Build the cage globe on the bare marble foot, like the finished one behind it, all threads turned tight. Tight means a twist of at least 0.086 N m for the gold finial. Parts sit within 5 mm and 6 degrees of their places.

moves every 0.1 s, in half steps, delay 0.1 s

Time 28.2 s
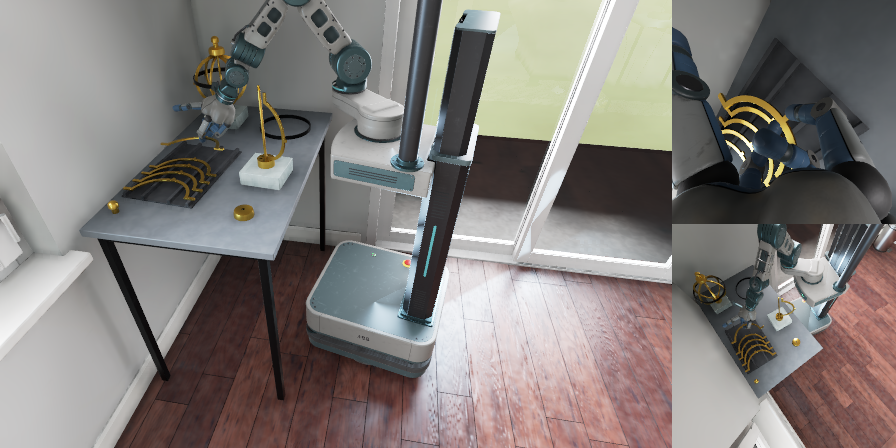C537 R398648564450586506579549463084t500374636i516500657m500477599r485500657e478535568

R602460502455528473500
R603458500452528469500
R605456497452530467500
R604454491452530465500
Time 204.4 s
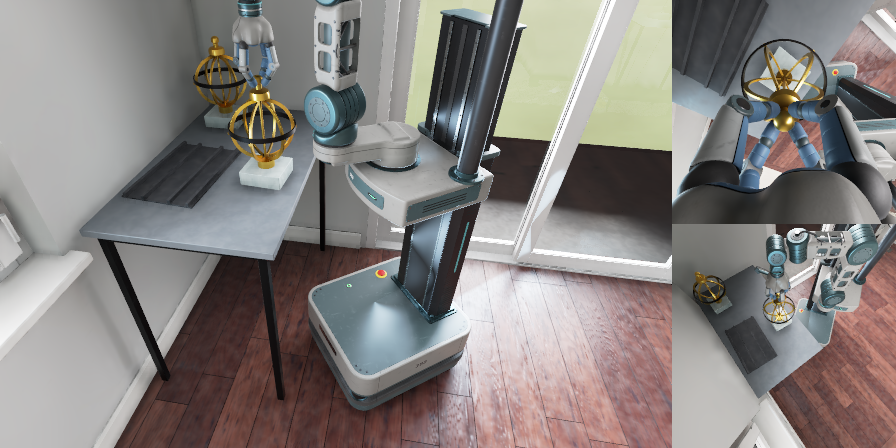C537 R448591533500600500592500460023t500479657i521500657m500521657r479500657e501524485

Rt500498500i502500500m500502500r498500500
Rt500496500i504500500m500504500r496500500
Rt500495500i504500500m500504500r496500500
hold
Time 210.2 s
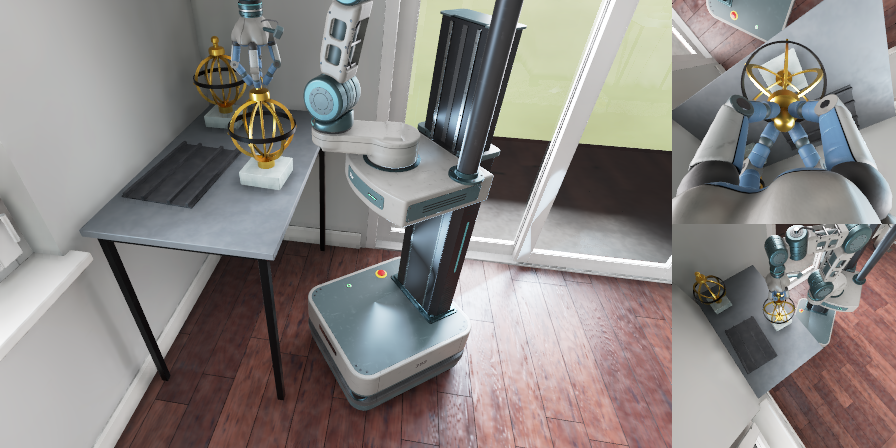C537 R448591533500600500401500513023t500479657i521500657m500521657r479500658e510525496

R498500500500616500500
R500500500500616500500
R500500502500616500500
R498500502500616500500
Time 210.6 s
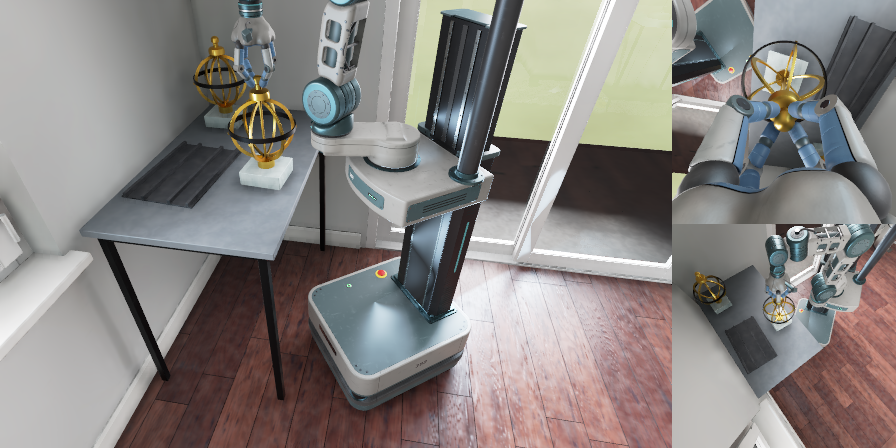C537 R448591533500600500445500583023t500479657i521500657m500521657r479500658e507525492

R500500502500616500500
R500500502500616500500
R500500502500618500500
R500500502500616500500
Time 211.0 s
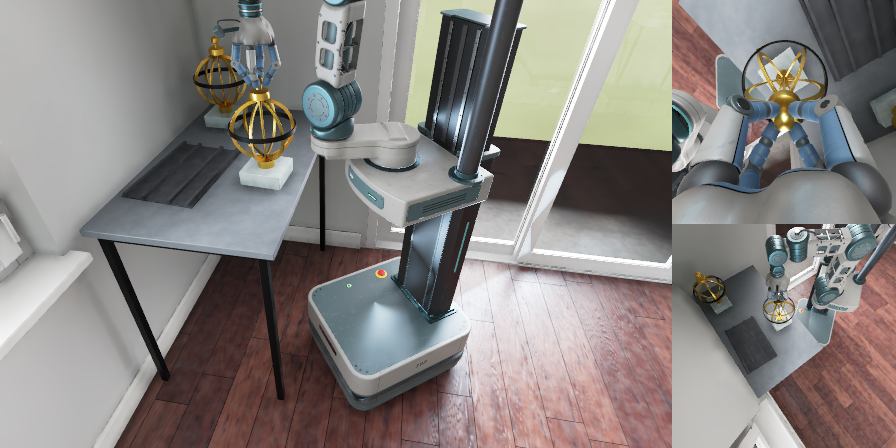C537 R448591533500600499516501599023t500479657i521500657m500521657r479500658e505524489

R500500502500616500500
R500500502500616500500
R500500502500616500500
R500500500500616500500
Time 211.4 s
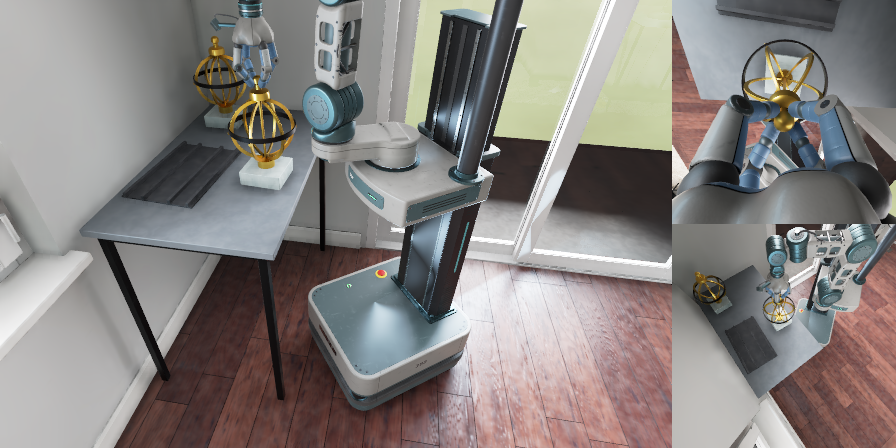C537 R448591533500600499590501544023t500479657i521500657m500521657r479500658e502524487

R500500500500616500500
R500500502500610498500
R500500502500570498500
hold
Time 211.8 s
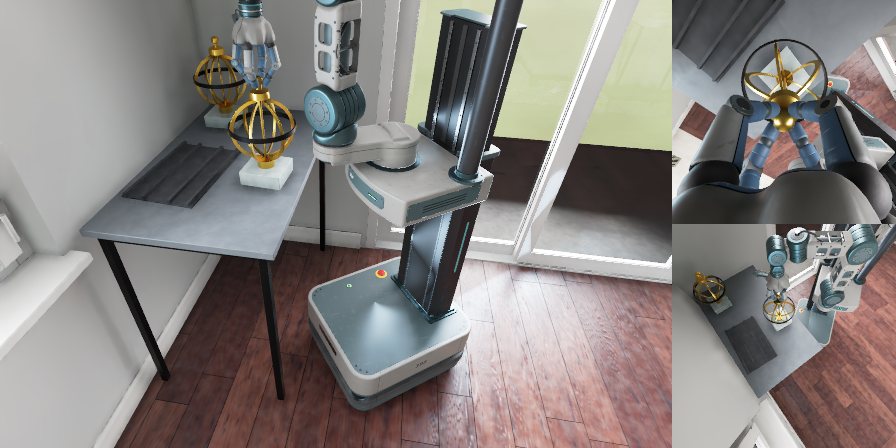C537 R448591533500600499596500473023t500479657i521500657m500521657r479500658e501524486

hold
R500500500500500500500
hold
Rt500506498i491500496m499491496r510500496
Rt500503499i495500498m500496498r505500498
Rt500500499i499500500m500499500r501500500
Rt500498500i502500500m500502500r498500500
Rt500496500i504500500m500504500r496500500
Rt500496500i505500499m500505499r495500499
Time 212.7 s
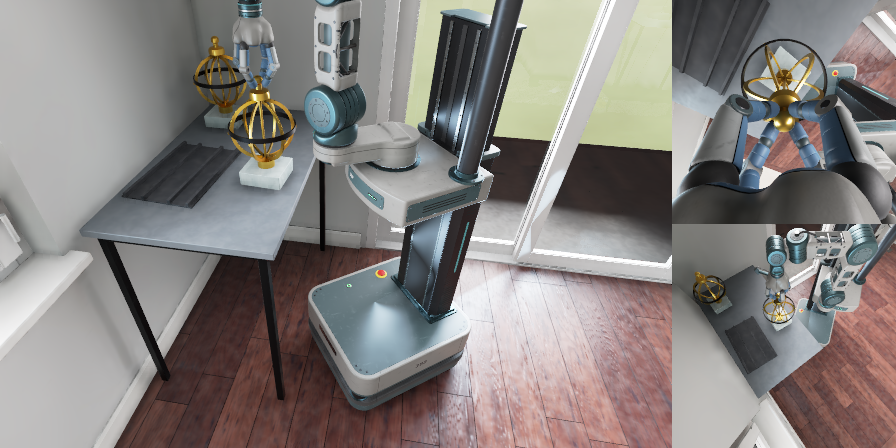C537 R448591533500600499592500462026t500478657i522500658m500523658r478500658e501524485

Ri504500500m500503500
Rt500498500
hold
R500500500500476500500t500499500
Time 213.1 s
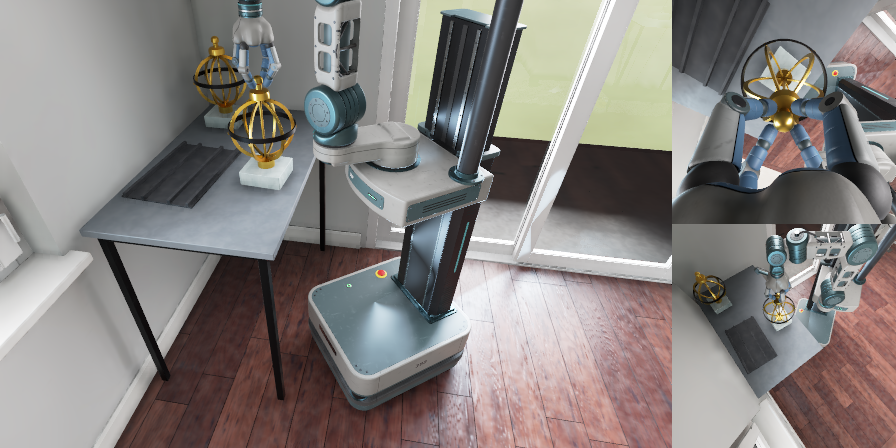C537 R448591533500600499592500462033t500474657i527500657m500527657r473500657e501524485

R500500500500430500500
R500498500500398500500
R500498500500388502500
R500500500500386502500
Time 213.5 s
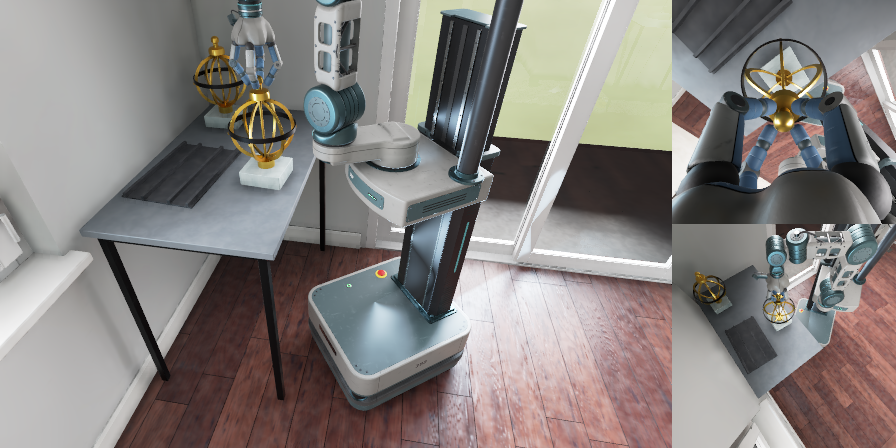C537 R448591533500600499600500504034t500473657i527500657m500527657r473500657e502524486

R500500500500386500500
R500500500500386500500
R500500500500386500500
R500500500500386500500
